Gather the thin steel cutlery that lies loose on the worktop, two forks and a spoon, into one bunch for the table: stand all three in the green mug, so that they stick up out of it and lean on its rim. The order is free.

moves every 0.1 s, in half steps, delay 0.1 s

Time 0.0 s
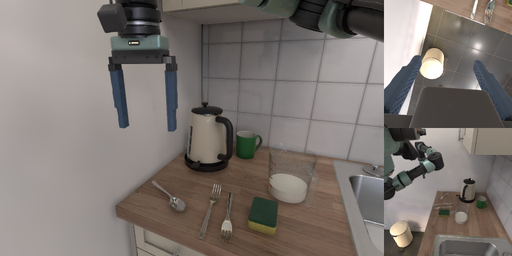C520 R481533337500600500597500476080e554482347

hold
R503508503502500499500
R510520509506502498500
R520540517508502499500
R531562526512502497492
R538576534514504496500
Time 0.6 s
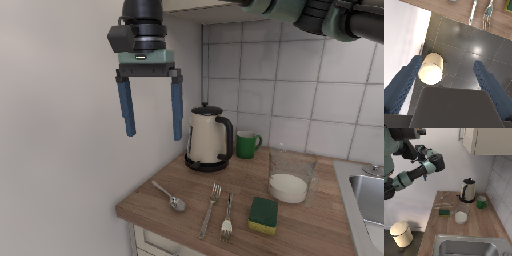C520 R485541341502600506597500475072e558485348

R541582535512504497486e535524507
R544584536512502497500
R544586536514502496485
R542586537512502497500
R542584537512502497486e525532502
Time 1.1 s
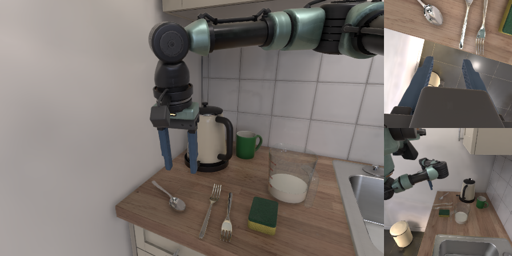C520 R496563350505598517596500472043e566492350

R544584536512504497500e524526501
R544584536514504496500e520526500
R540580533514502496500
R535576531512502497500
R525560522510502498500
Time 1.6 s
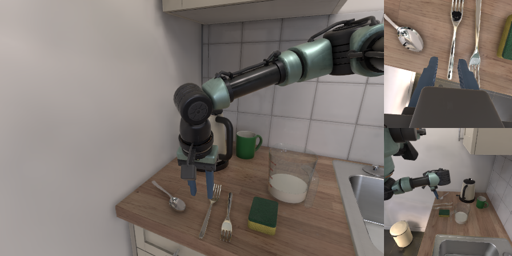C520 R507586359509596528595500470030e572500350

R514540513507502497500
R507522506
R501508502502500499500
hold
R500500500
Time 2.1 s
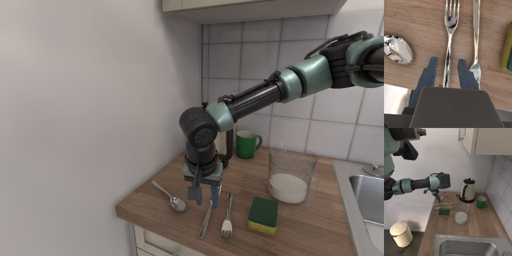C520 R510594362511594533595500469030e573506351

hold
R500506500
R501514502500500500494e496502502
R502528504
R502540504500500500497
R503538503
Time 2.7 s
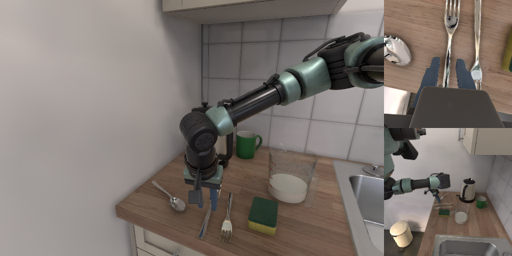C520 R510597363511594533595500469024e572507351

R502526504
R501516502
hold
hold
R500500500500500500479
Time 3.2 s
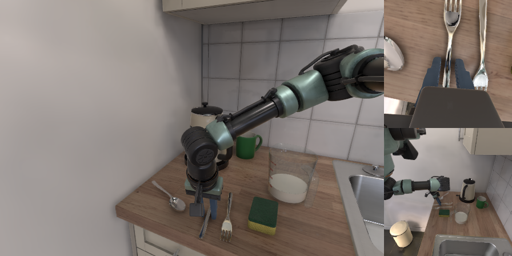C520 R511604363511594533595500469021e572512351

hold
hold
hold
hold
hold
R503484501500506504500e511484500
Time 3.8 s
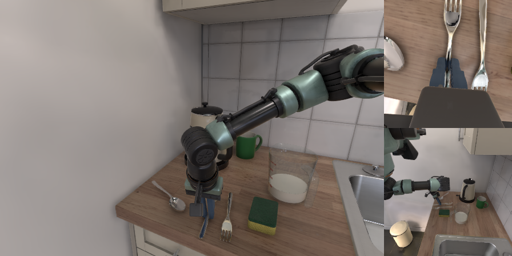C520 R511604363511594533595500469008e572512351

R508464508500514511500
R519442520501524517500
R533428532499534524500
R541422545500538530500e593464469
R546424552501540532500
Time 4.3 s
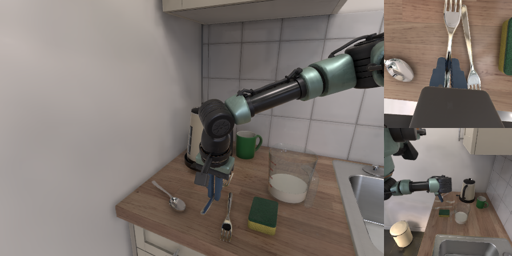C520 R517588370500595531583517446008e589504346

R550426555502542530500
R549428558502540530500
R548432562502540530500e565488455
R547434565500540530500e551494461
R545434570501538528500e539496468
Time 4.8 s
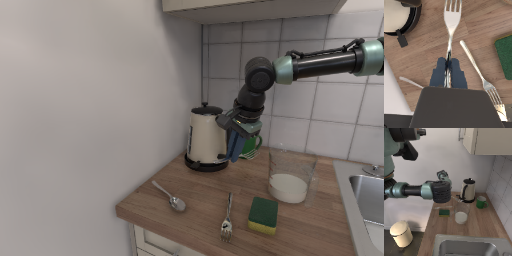C520 R529570385487593534552536422008e606501336

R543438575501538528500e530500474
R541444580501538528500e519506483
R536448585501538528500e509506492
R530454591501538528500
R525460598503538527500
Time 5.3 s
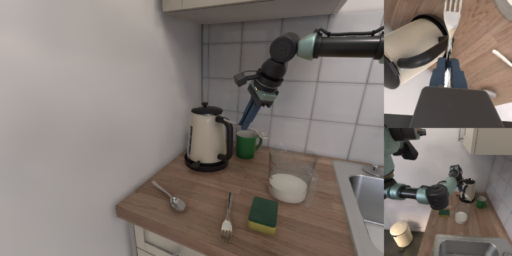C520 R541554406476588541510544411008e613501330

R519472601501540528500e475516524
R514480605502540530500e467514529
R507486608504540529500e458514533
R503494610503542527500e447516538
R501500608501542528500e437512540
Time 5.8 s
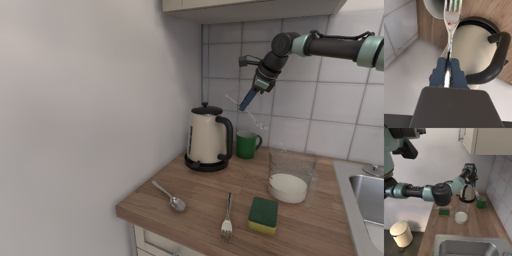C520 R545547435470580552464540416008e605505337

R497502606502542530500
R495508596503542527500
R494514579502538525500
R497514549502528519500
R497510523501518513500
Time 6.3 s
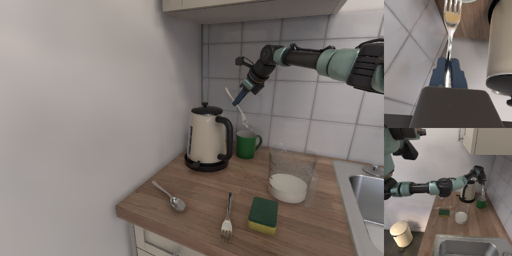C520 R545550460471572563427526437008e585509347

R499506507
hold
R497500499
R497500499500502500500
hold
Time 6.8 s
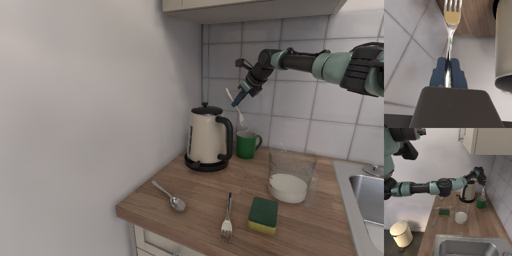C520 R544551462472571565422523441008e583511348

hold
R502514499
R504532498501500502500
R506558498503500503500
R507578497504500505500e514542492
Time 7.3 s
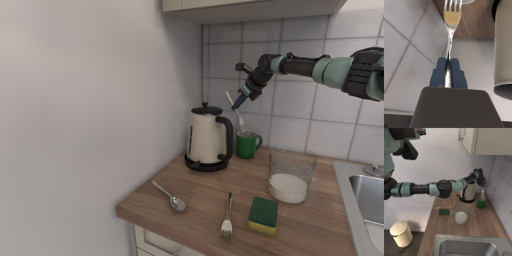C520 R545558461472570566422523442008e585515347

R507582495
R507572495502500504500
R506552498
R504534498501500502522
R502516499
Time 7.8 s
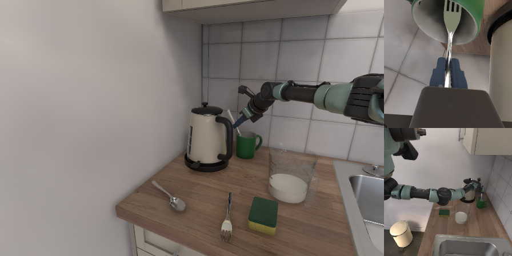C520 R546574461469568567421521442008e585523345

hold
hold
hold
hold
R503490486499492498500
R506482469499482494500
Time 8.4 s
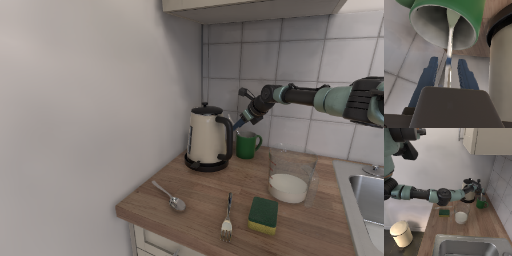C520 R547575460469568567422521442030e585525345

R510478448498468490500
R508482427494456487500e556492474
R504490418494448485500e550492474
R500496413494446485500e540498476
R495500411494444485500e531500480
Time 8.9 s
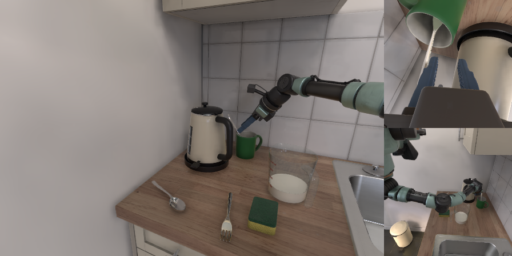C520 R549571440454575548455527415030e601524338

R494502409494444485500e527496482
R491506408496446485500e524496485
R488508405495446483500e519496488
R483512405493444483500e511496491
R479516405494444485500e508496494
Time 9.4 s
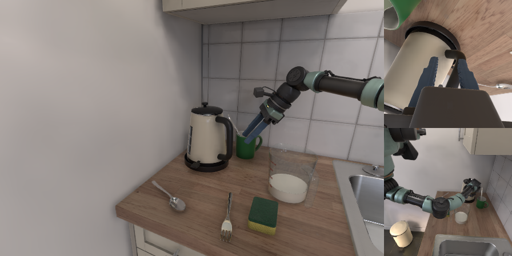C520 R546572417449583522502526403030e606523334

R471518408494444485500e502496499
R469522413494446485500e493498505
R465526417494446485500e488500507
R462530421494446487500e480500515
R461532425494446487500
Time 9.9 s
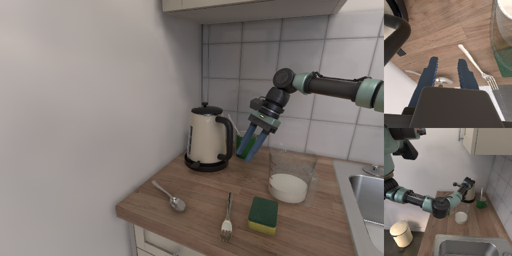C520 R538578393458590493553518417030e606522334

R464534431496446486500
R466538436496446486500
R466538441494446487500
R470538450494448487500
R476534460497454488500e456498523
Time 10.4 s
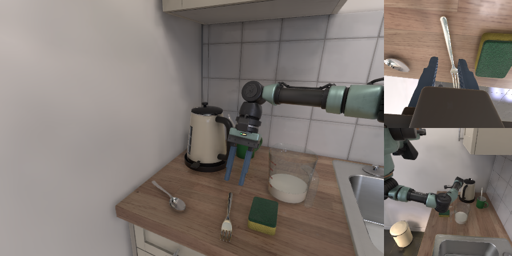C520 R528588375479594472589506455030e597524340

R487526475499466492500
R494518487498478494500
hold
R500502500
hold
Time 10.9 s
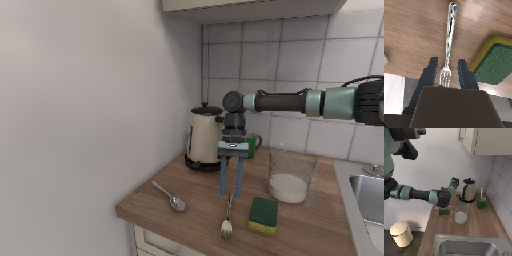C520 R526593370492594467597500476030e589524344

hold
R499510498
R499522498500500500494
R498534496
R498540494500500500493
R498536496
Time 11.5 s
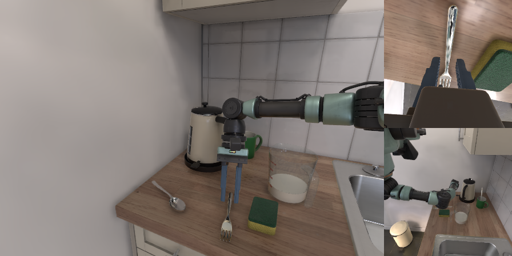C520 R526599369492594466597500476020e588527343

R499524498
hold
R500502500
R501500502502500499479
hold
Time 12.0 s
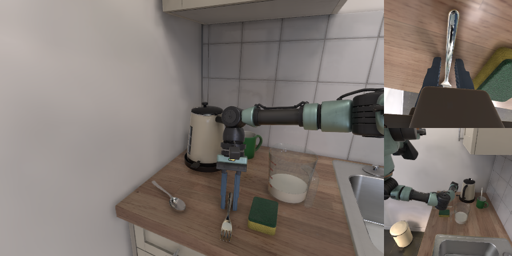C520 R525603369492594467597500476009e587530343

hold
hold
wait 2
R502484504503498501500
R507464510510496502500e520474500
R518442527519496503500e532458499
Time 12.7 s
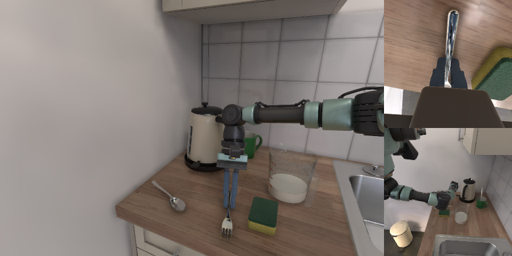C520 R526601370492595469597501477008e588529343

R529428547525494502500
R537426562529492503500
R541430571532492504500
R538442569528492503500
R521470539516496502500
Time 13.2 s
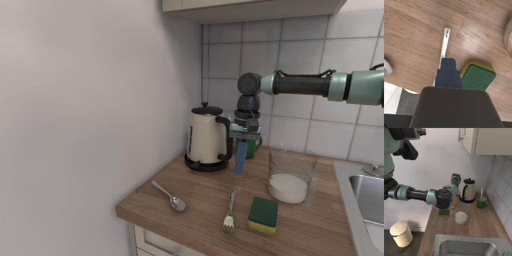C520 R535582385490599494598509484000e598517341

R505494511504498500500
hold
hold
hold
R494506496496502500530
